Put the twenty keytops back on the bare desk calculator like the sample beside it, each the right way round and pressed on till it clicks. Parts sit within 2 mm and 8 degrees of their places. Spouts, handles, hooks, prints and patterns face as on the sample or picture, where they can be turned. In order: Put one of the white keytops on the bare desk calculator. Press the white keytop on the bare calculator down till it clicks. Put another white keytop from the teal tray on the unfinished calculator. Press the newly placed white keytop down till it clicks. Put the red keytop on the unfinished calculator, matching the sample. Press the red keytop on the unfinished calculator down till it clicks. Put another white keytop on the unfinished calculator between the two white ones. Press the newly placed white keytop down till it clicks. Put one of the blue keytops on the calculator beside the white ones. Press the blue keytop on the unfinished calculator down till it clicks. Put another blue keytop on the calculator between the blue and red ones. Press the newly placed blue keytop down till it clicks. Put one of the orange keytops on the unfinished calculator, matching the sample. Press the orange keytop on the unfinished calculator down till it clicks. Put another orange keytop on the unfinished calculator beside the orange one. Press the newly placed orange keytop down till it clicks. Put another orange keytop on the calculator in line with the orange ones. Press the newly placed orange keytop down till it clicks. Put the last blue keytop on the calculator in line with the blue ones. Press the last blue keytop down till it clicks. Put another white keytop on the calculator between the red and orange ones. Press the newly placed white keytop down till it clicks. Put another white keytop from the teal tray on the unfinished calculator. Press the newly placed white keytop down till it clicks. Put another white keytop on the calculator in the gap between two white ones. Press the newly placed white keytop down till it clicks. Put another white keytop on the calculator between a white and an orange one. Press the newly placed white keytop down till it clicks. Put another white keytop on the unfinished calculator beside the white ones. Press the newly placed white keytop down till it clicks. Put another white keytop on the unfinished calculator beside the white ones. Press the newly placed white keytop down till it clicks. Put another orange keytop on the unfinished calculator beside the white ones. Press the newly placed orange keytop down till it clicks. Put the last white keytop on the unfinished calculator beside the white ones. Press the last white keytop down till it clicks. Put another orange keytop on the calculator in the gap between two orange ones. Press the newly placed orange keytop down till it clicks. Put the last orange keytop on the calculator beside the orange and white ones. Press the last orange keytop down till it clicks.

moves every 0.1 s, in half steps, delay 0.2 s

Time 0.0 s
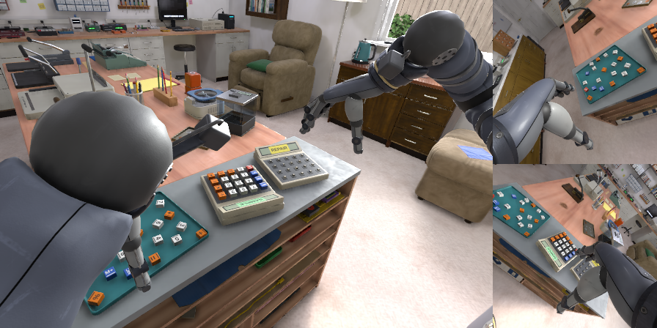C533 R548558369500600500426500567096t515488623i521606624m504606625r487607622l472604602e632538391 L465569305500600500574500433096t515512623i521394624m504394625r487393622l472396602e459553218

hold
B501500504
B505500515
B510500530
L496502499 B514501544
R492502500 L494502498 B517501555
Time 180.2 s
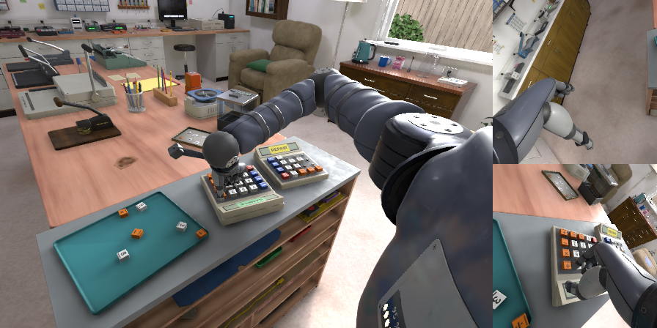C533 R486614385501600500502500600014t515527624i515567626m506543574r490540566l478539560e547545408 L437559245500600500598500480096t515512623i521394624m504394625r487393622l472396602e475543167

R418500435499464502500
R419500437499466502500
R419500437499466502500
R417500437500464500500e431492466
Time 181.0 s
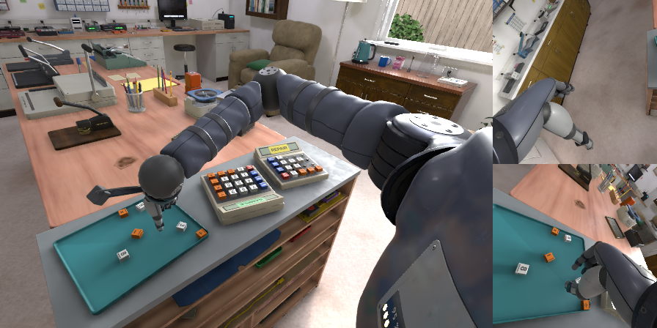C533 R452614359500600500454500589014t515527624i515567626m506543574r490540566l478539560e515544394 L437559245500600500598500480096t515512623i521394624m504394625r487393622l472396602e475543167

R441516455500470500500e462504467
R465516472499476502500e482498484
R485508489499486502500e497502497
R497502497e500502500
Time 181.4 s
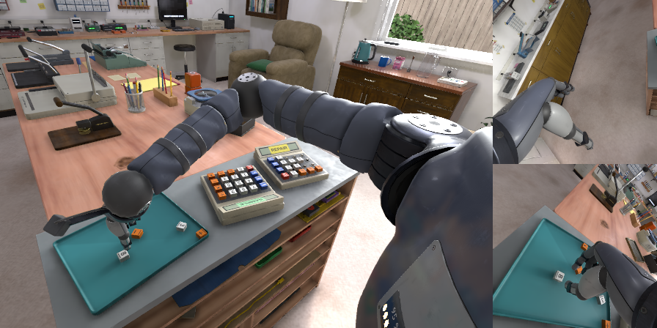C533 R439618349501600501435500576014t515527624i515567626m506543574r490540566l478539560e507545387 L436560245500600500598500480096t515512623i521394624m504394625r487393622l472396602e475544167

hold
hold
R500512500
R501526503
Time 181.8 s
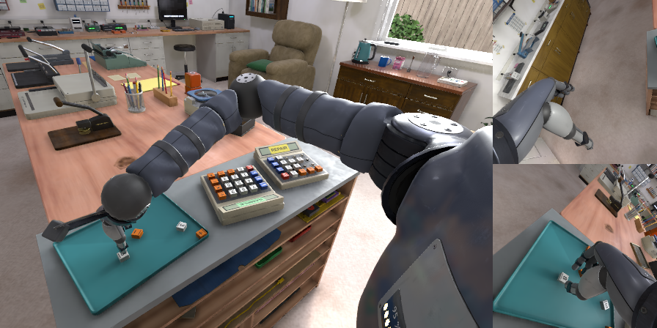C533 R438618348500600500434500575014t515527624i515567626m506543574r490540566l478539560e506546387 L437559245500600500598500480096t515512623i521394624m504394625r487393622l472396602e475543167

R501536503
R500536500
R500528500
R501520498t500504500i500495500
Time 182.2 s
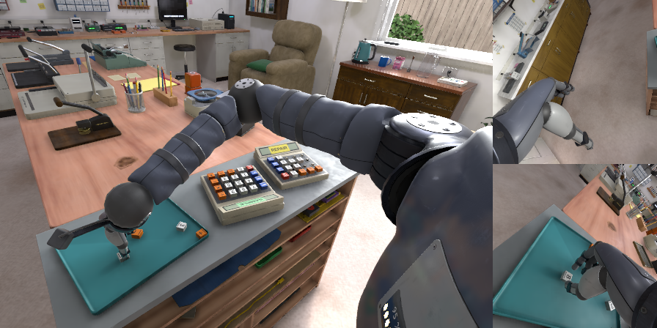C533 R438625348500600500434500575014t515527624i515567626m506543574r490540566l478539560e506549386 L437559245500600500598500480096t515512623i521394624m504394625r487393622l472396602e475543167

R500510500t500505500
R500506500t500505500i501494500
Rt500504500i501494500
R502500501t500503499i501495499l500500499
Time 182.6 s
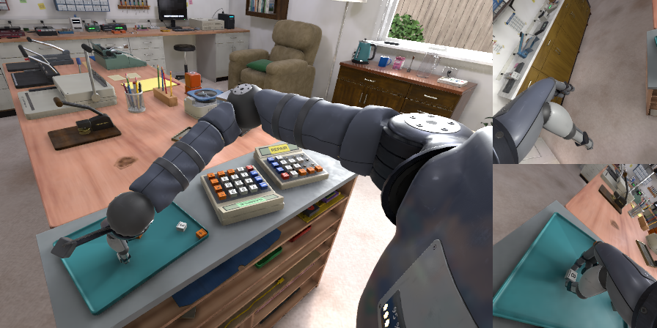C533 R438628348500600500434500575008t515530625i515563626m506543574r490540566l478539560e506551386 L437559245500600500598500480096t515512623i521394624m504394625r487393622l472396602e475543167

R502496501t501509498i501490497m500500498r500500498l500500498
R500492500t501514495i502486494m500500497r500500497l501500497
R500480500498494499500t501515495i502487495m500500497
R501466503500488500500t501517495i502486495m500500497r500500497l501501497
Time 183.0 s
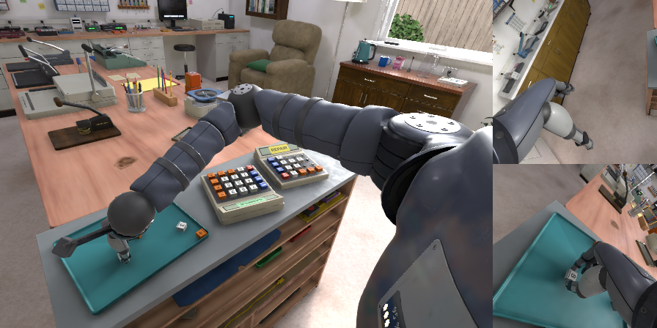C533 R438626348500600500434500575007t515531624i516561625m506544572r490540564l479539558e506551386 L437559245500600500598500480096t515512623i521394624m504394625r487393622l472396602e475543167

R509454511499484502500t501516496m500500497r500500497e524468524
R523450522500480500500m500500497l500500498
R545456543500478500500t502515496m500500497r500500497l500500498
R564468564500478500500
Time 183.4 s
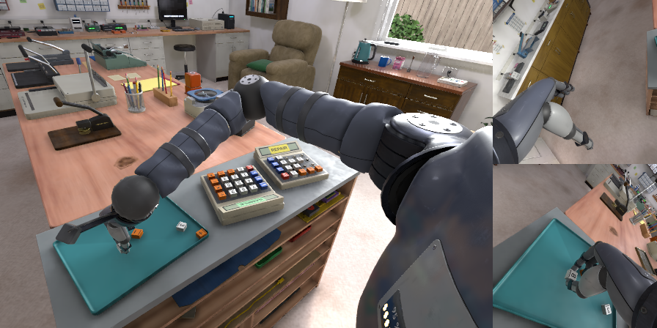C533 R442617352500600500424500565006t515531625i515561625m507544569r490540561l479540555e511545391 L437559245500600500598500480096t515512623i521394624m504394625r487393622l472396602e475543167

R574484573498478499500m500500497r500501497l500501498
R576496574498478499500
R574500573500478500500m500500497r500501498l500501498
R572500572500478500500
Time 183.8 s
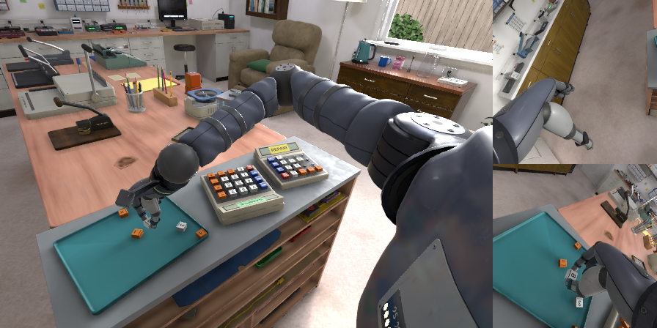C533 R458614367500600500415500552006t515531625i515561625m507544566r490541558l479541553e535543405 L437559245500600500598500480096t515512623i521394624m504394625r487393622l472396602e475543167

R572500571500480500500
R574500573500480500500m500501498r499501499l500501499
R574500573500478500500
R572500572500478500500
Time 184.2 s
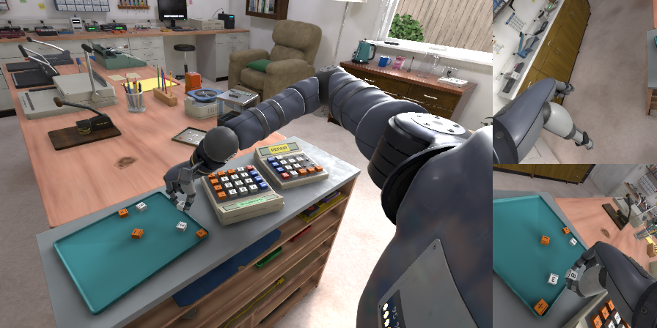C533 R473614383500600500407500538007t515531625i515561625m507544563r490542557l478542551e563544410 L437559245500600500598500480096t515512623i521394624m504394625r487393622l472396602e475543167

R572500571501478498500r500502499e615512479
R574500573501478498500e606514474
R572500572500478500500e597514469
R572500572500478500500
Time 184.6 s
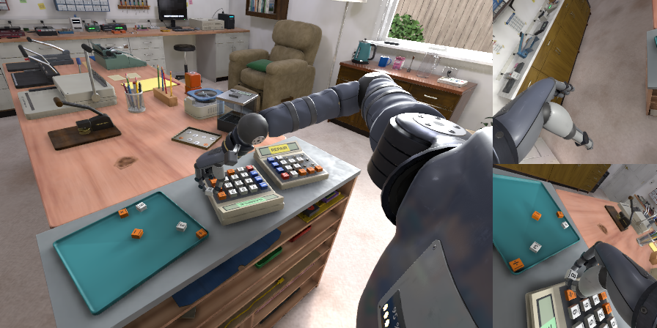C533 R487614396500600500403500524007t515531625i515561625m507545562r490543556l478542551e588547406 L437559245500600500598500480096t515512623i521394624m504394625r487393622l472396602e475544167

R574500573500478500500
R574502573501478498500
R572502572501476498500e548512473
R572500572500476500500
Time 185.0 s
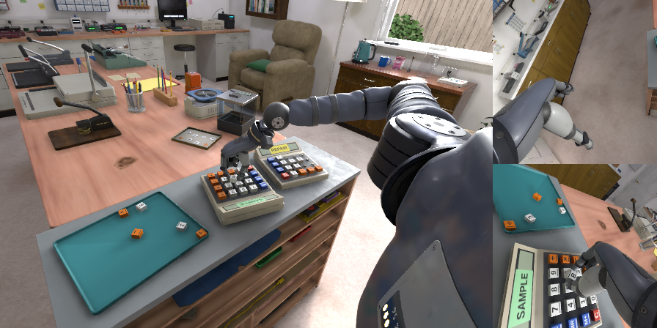C533 R505614414500600500400500507007t515531625i515561625m507545562r490543556l478542551e604547399 L437559245500600500598500480096t515512623i521394624m504394625r487393622l472396602e475544167

R572500571500476500500
R572500571500478500500
R572500571500478500500
R572500572500476500500e501520496
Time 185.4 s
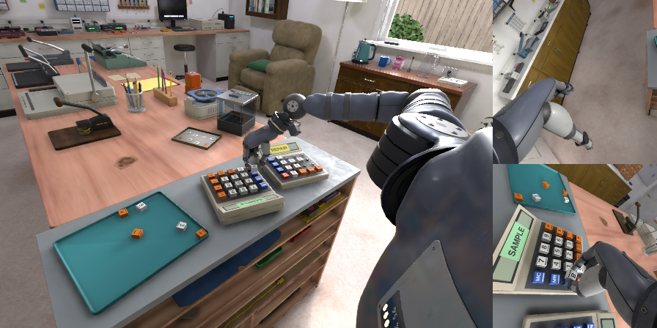C533 R519614428500600499400500492007t515531625i515561625m507545562r490543556l478542551e610551395 L437559245500600500598500480096t515512623i521394624m504394625r487393622l472396602e475544167

R574500573503476499500e493518502
R574502573503478499500
R572500572501478498500
R567500569500478500500
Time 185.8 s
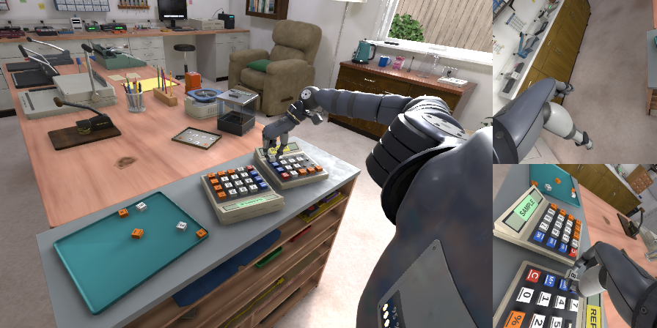C533 R537614446500600500404500474007t515531625i515561625m507545562r490543556l478542551e609555395 L437559245500600500598500480096t515512623i521394624m504394625r487393622l472396602e475543167

R551500551500482500500
R532500533501486498500
R514498515
hold
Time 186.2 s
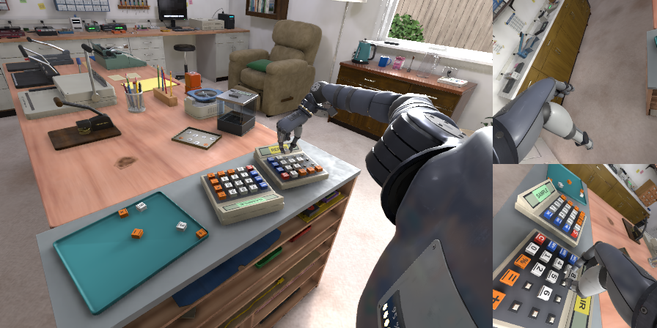C533 R546614455499600499407499462007t515531625i515561625m507545562r490543556l478542551e602554399 L437559245500600500598500480096t515512623i521394624m504394625r487393622l472396602e475543167

R500500500
hold
R500502500499498502500
R502512501497498510500
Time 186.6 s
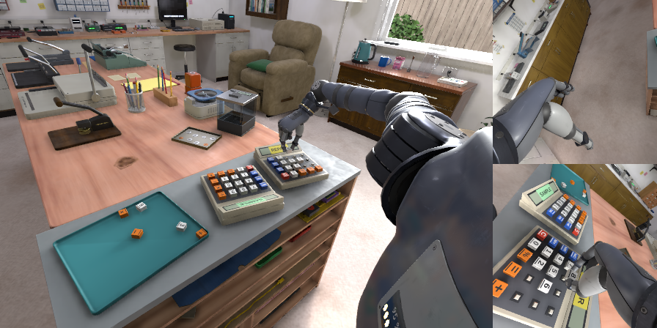C533 R547614456500600500408500462007t515531625i515561625m507545562r490543556l478542551e602554400 L437559245500600500598500480096t515512623i521394624m504394625r487393622l472396602e475543167

R504522501495500517500
R506524502492500520500
R506522502492500519500
R502516501495500511500
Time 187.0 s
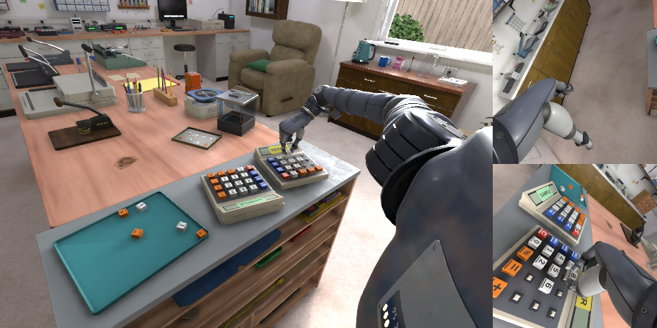C533 R547618456490599496409489461007t515531625i515561625m507545562r490543556l478542551e601557400 L437559245500600500598500480096t515512623i521394624m504394625r487393622l472396602e475543167

R502512501t502512497i502489497
R500508500t500504499i500496499
Rt500499500i500501500
Rt500498500i500502500
